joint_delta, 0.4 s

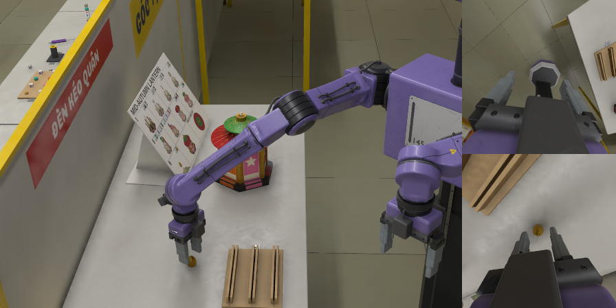R joints 99 1 -34 50 58 -68 -115, 618 -409 43, -1 0 -100, 98 21 -1, 44. L joints 144 25 38 90 -14 -90 62, 528 181 327, 0 0 -100, 0 -100 0, 94. Torso joints 815. Base. Camera 1454 718 1239, -56 -63 -54, -73 69 -5

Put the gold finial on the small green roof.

R459513509464495520500500 B500500500
